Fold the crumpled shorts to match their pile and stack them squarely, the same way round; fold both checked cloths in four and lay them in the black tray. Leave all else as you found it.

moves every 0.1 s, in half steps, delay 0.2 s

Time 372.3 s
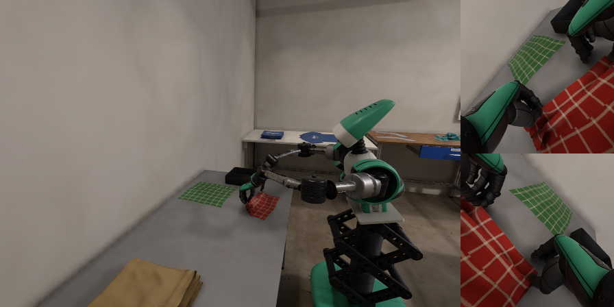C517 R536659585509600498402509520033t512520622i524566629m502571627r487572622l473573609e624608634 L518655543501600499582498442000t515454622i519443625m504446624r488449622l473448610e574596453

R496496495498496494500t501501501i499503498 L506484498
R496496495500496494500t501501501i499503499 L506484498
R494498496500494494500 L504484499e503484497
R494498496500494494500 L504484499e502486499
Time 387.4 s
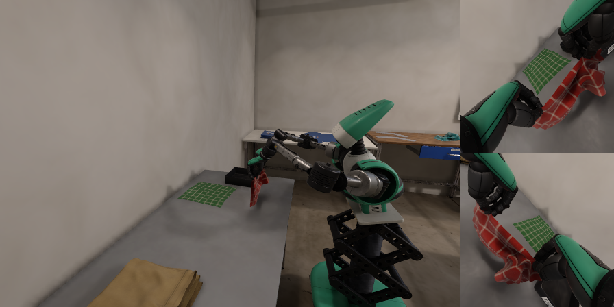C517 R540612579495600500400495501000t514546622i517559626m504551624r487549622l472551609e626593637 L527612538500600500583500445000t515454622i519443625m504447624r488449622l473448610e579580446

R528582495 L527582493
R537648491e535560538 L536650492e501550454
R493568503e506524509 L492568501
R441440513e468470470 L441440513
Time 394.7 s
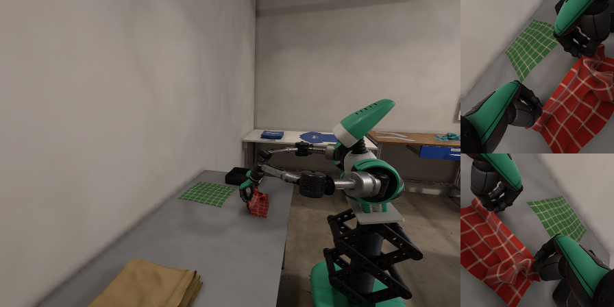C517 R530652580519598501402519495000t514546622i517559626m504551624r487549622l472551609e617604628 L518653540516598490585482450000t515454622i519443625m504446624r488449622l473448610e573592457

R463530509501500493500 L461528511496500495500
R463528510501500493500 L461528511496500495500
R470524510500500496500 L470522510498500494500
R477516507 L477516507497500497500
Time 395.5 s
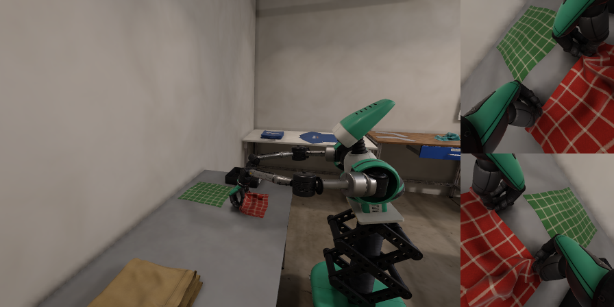C517 R518661584526597501404526495000t514546622i517559626m504551624r487549622l472551609e609608615 L507662543523596486583473451000t515454622i519443625m504446624r488449622l473448610e571599473

hold
Rt505524487i503479492 Lt504475487
Rt504514493i503485494m500499499r500505501l499504501 Lt502485492i501511495m500502498r500495500l499495500
Rt502494500i503500498m500511501r500514501l498512501 Lt501506500i502498499m500492500r500487501l498488500
Rt500480502i502509499m500516501r500517500l500520500 Lt500520503i502489500m500487501r500482501l500484500
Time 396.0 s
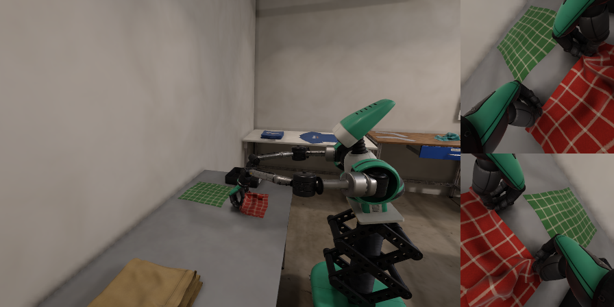C517 R518661584526597501404526495000t514546622i517559626m504551624r487549622l472551609e609608615 L507662543522597486583474451000t515454622i519443625m504446624r488449622l473448610e571599473

Rt499476503i501511499m500514501r501513500 Lt499524503i500488500m500485501r500487500
Rt499480503i501511501m500510501r501508499l502509499 Lm500490501r500492499l500492500
Rt500492501i500504501r500505499l501503499 Lt500508500i500496500l501495500
Rt500499500
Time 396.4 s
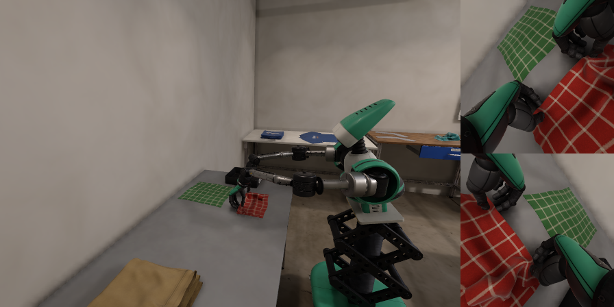C517 R518661584526597501404526495018t515531623i521565625m504564625r487565622l471569610e609608615 L507662543522597486583474451019t515469624i521434625m504435625r487433622l472433610e571599473

Ri500499500l500501500 Lt500499500
hold
hold
hold
hold
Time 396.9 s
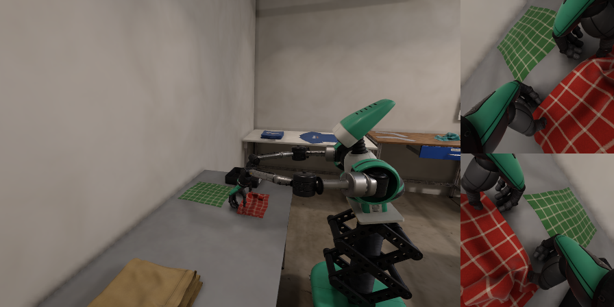C517 R518661584526597501404526495030t515524624i521569625m504569625r487570621l472572609e609608615 L507662543522597486583474451030t515476624i521430625m504430625r487430621l473428610e571599473

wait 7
R500484504501502502500t500494500i500506500m500506500r500506500l500506500 L499486498503500503500t500506500i500494500m500494500r500494500l500494500
R500470506500500506500t500490500i500510500m500510500r500510500l500510500 L499470496505500507500t500510500i500490500m500490500r500490500l500490500
R501452508499498513500l500508500 L497450488508498510500
R505446507498494516500l500505500e521480535 L499440481510498513500e505468453
R506448504497484514500m500502500e519480531 L500440472508498514500i500499500m500499500
R509458496498474512500 L501450465506498510500
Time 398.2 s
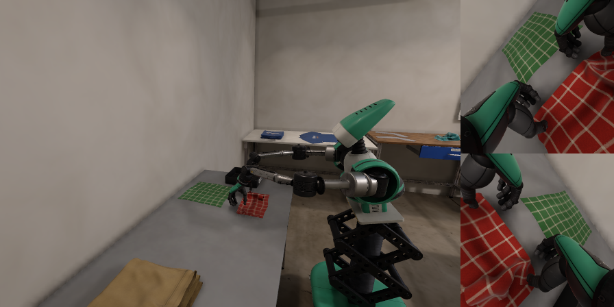C517 R518656585522598501403522495046t515516624i521578626m504577625r487578621l472580609e610607618 L506657542519598489584479451047t515483624i521422625m504422625r487422621l473419610e571597469

R511468491497468510500 L502460456505496507500
R513468488496468510500 L499460449505496507500
R518472486496468510500 L503464443503496507500
R519476484496468510500 L506464439506496509500
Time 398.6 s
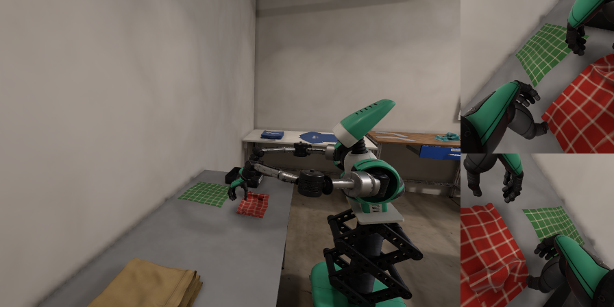C517 R519648584513599502403513479050t515514624i521579625m504579625r487580621l472582609e614604624 L506646535510599495587488452050t515485624i521421625m504421625r487421621l473418610e573592458

R520482481497466510500 L507468437506496509500e522490437
R519486482497468508500 L505472438506496509500e527490438
R516490481497468508500 L506474439503496507500e527492444
R514494481496468506500 L507474443502496506500e528494448
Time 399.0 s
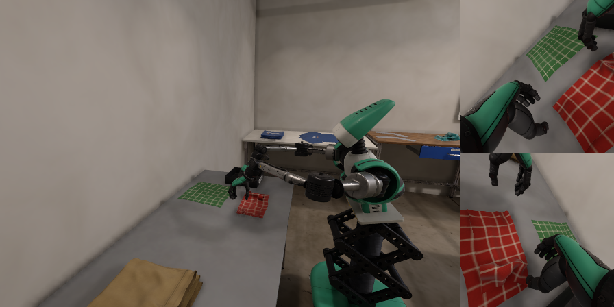C517 R523643581505600502410505458050t515514624i521579625m504579625r487580621l472582609e617605628 L506639524504600498589495454050t515486624i521421625m504421625r487421621l473418610e577590445

R511498480498466505500 L508474445
R508500477499466503500 L509478447500498500500
R507502474500466500500 L510478449500496500500
R506502472499466498500 L511480448
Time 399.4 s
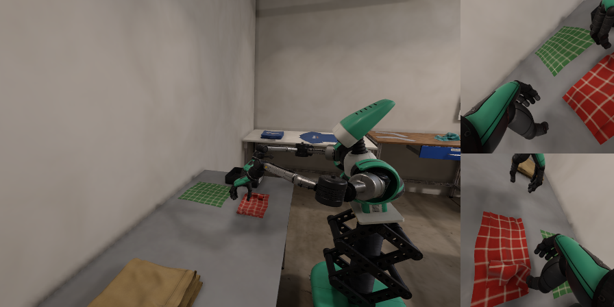C517 R525642577500600501422501438050t515514624i521579625m504579625r487580621l472582609e618607629 L508634512500600500590500456050t515486624i521421625m504421625r487421621l473418610e582589434

R506504472500466500500 L513480447500496500500
R505506470500468500500 L515480446
R505508465500468500500 L518480448499496498500
R505510464500466500500e479500470 L518482448499496498500
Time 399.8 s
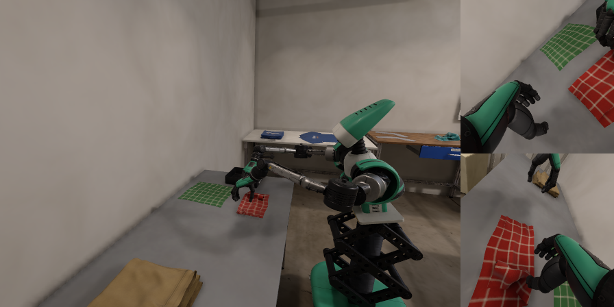C517 R527642572500600501439501421050t515514624i521579625m504579625r487580621l472582609e615608625 L510630501500600500591501458050t515486624i521421625m504421625r487421621l473418610e587589427

R502512462500466500500e478500466 L518484448500496500500
R500512463500468500500e477500464 L518488449
R502514467500472500500 L517492457500498500500
R501512476500480500500 L513492469
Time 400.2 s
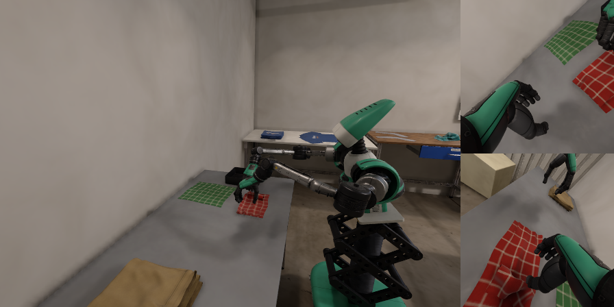C517 R527644565500600501459501409050t515514624i521579625m504579625r487580621l472582609e611609619 L513627491500600501592500461050t515486624i521421625m504421625r487421621l473418610e594590420

R501506487500490500500 L507494484499498498500
hold
hold
hold
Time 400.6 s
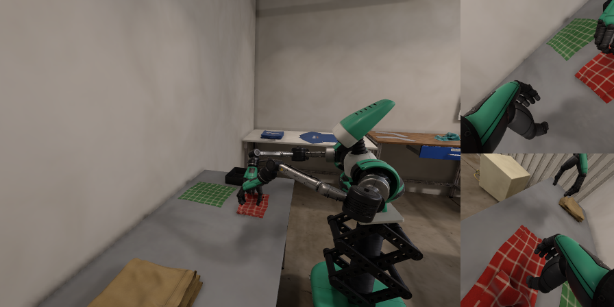C517 R527647560500600501473501404050t515514624i521579625m504579625r487580621l472582609e608610613 L516625484500600501592500462050t515486624i521421625m504421625r487421621l473418610e598591416

hold
R500508500 L502500499
R501518497
R502532495498500501500
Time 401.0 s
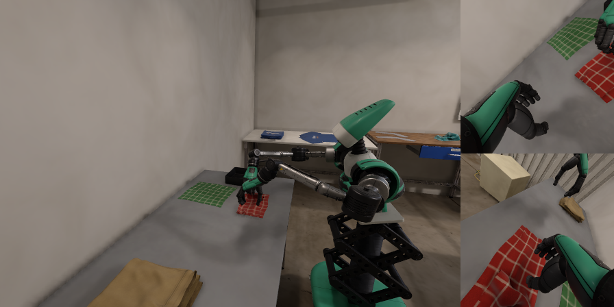C517 R527647560500600501473501404050t515514624i521579625m504579625r487580621l472582609e608610613 L516625484500600500593500462050t515486624i521421625m504421625r487421621l473418610e598591416

R502538495
R502542495
R502540495500502500500
R501534493
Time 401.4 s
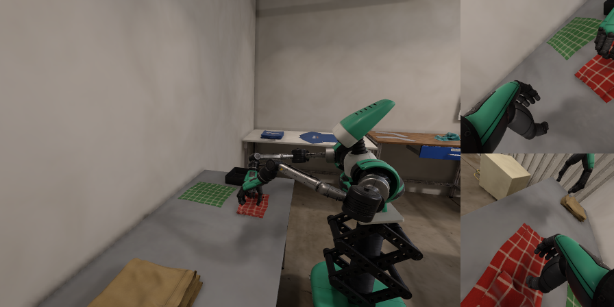C517 R528653559500600500473500404050t515514624i521579625m504579625r487580621l472582609e608613613 L516625484500600500593500462050t515486624i521421625m504421625r487421621l473418610e598591416

R502526495
hold
hold
hold
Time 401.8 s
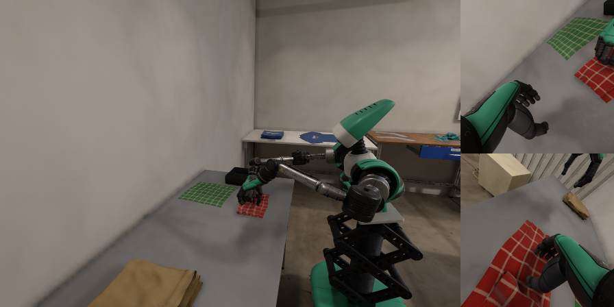C517 R528660558500600500472500404050t515514624i521579625m504579625r487580621l472582609e609616613 L516625484500600500593500462050t515486624i521421625m504421625r487421621l473418610e598591416

hold
R500500500
R500504500
R500506500
R500508500
R500508500
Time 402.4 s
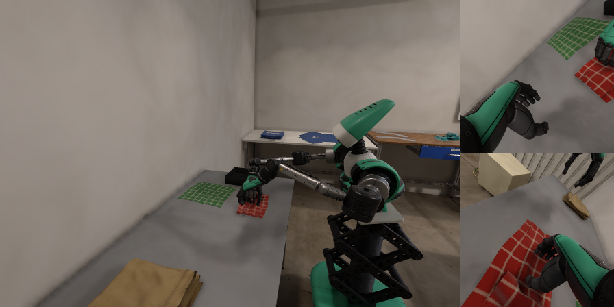C517 R528660558500600500472500404050t515514624i521579625m504579625r487580621l472582609e609616613 L516625484500600500593500462050t515486624i521421625m504421625r487421621l473418610e598591416

R502508499
R503508501
R503508501
R500508500
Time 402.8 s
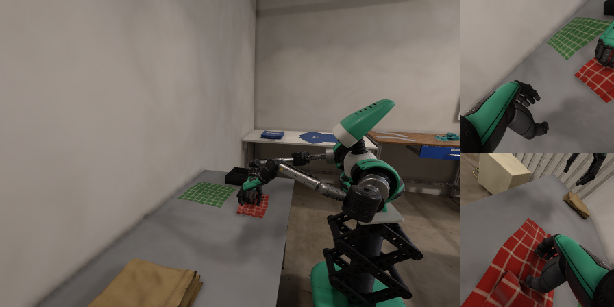C517 R528662558500600500472500404050t515514624i521579625m504579625r487580621l472582609e609617612 L516625484500600500593500462050t515486624i521421625m504421625r487421621l473418610e598591416

R500508500
R500510500
R500508500
R500500500
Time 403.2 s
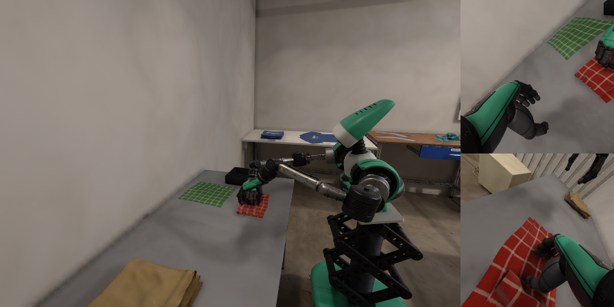C517 R528664558500600500472500404050t515514624i521579625m504579625r487580621l472582609e609618612 L516625484500600500593500462050t515486624i521421625m504421625r487421621l473418610e598591416

hold
hold
hold
hold
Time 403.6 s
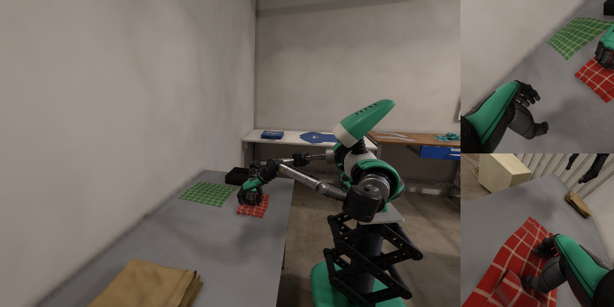C517 R528664558500600500472500404050t515514624i521579625m504579625r487580621l472582609e609618612 L516625484500600500593500462050t515486624i521421625m504421625r487421621l473418610e598591416

hold
Rt500501501
R500502500m499501500
R500504500
R500508500
hold
Rm501500500
R501510502
hold
Rt500500499m500499500
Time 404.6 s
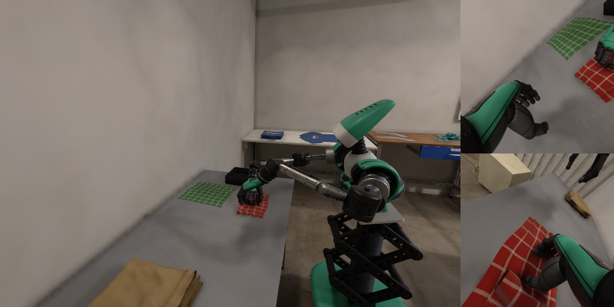C517 R528664558500600500472500404050t515514625i521579625m504580625r487580621l472582609e609618612 L516625484500600500593500462050t515486624i521421625m504421625r487421621l473418610e598591416

hold
R500510500
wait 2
Rt500504500i500498500m500497500r500497500l500497500
Rt500507500i500497500m500499500r500494500l500494500
Rt501515498i500492499m500496499
R501510502t502521496i500489498m500495499r500496500l500495500
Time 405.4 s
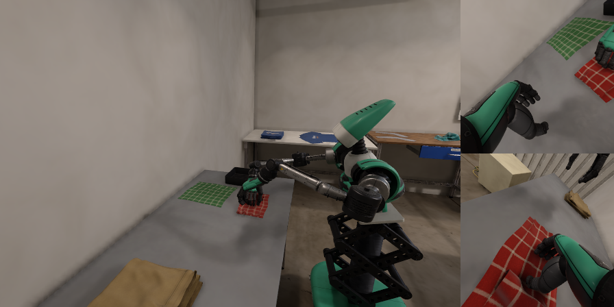C517 R528664558500600500472500404049t515514624i521578625m504578625r487578621l472581609e609618612 L516625484500600500593500462050t515486624i521421625m504421625r487421621l473418610e598591416

Rt502524495i499487498m500493499r500497500l500496500
Ri499489498m500493499r500495500l500495500
R501508502t500508499i500493499m500494500r500494500l500495500
R501508502500502500500t500501501i500496500m500496501r500494500l501494500
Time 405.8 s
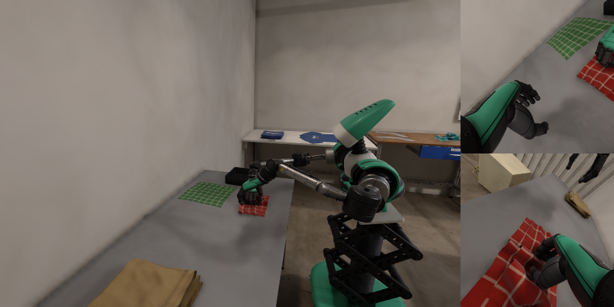C517 R528664557500600500472499404018t517536620i521567624m504572624r487573621l472574609e609619612 L516625484500600500593500462050t515486624i521421625m504421625r487421621l473418610e598591416

R501508502t499495502i500499501r500494500l501494500
R501510502t499493503i500501502r500495500l500495500
Rt499493503m500499501r500496500l500496500
Rt499494502r500497500
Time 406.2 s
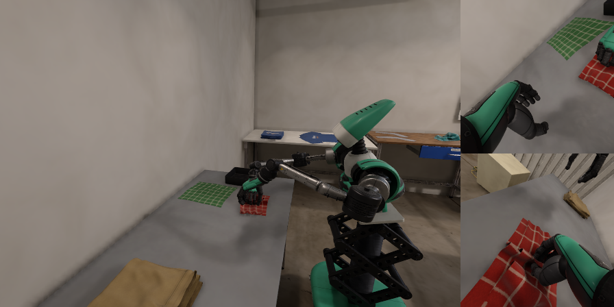C517 R528665557499600499471499404011t516538621i520562623m504567624r487565621l473567609e609619613 L516625484500600500593500462050t515486624i521421625m504421625r487421621l473418610e598591416

hold
Rt500493502i500504501m500501501r500501500l500501500
Rt500491502i501506501m500502501r500505500l500505500
R501512504t499490502i501507501r500507500l500507500
Rt499490502m500502501
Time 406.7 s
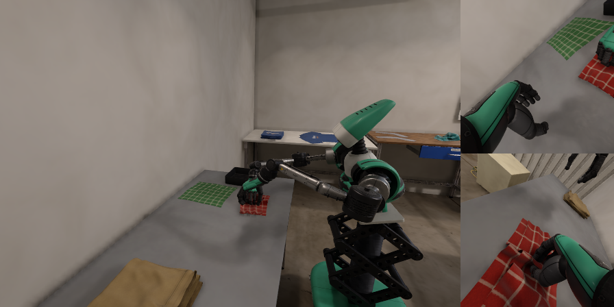C517 R528664557499600499471499404014t516535622i520562624m504566624r487563621l473565609e609619612 L516625484500600500593500462050t515486624i521421625m504421625r487421621l473418610e598591416

R501512504t499490502i500506501m500502501
Rt500490502m500502501
Rt500489502i500504501m500502501
Rt500489502i500503501m500502501
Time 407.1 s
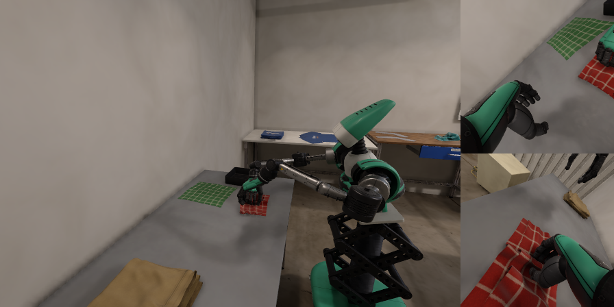C517 R528664557499600499471499404022t515530623i521567625m504568625r487569621l473571609e609619613 L516625484500600500593500462050t515486624i521421625m504421625r487421621l473418610e598591416

hold
Rt500491502
hold
R500512504t500498501i500498500m500498500r500498500l500498500
R500512504t501504499i500496499m500498499r500494500l500494500
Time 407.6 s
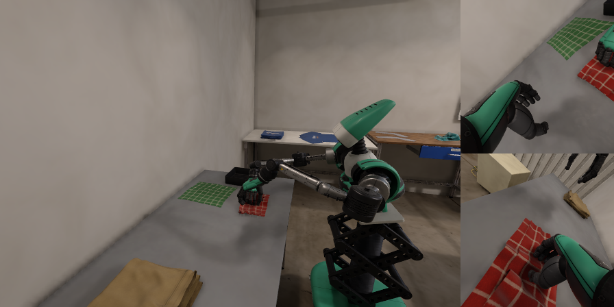C517 R528664557499600499471499404029t515525624i521570626m504569626r487569621l473571609e609619613 L516625484500600500593500462050t515486624i521421625m504421625r487421621l473418610e598591416

Rt501512497i500491498m500495498r500494500l500494500
R501510502t502521494i500488497m500493498r500495500l500495500
Rt502526491i499486496m500492498
Rt503523490i499487496m500493498r500498500l500498500
R501506502t502516493i499489497m500494499r500497500l500497500
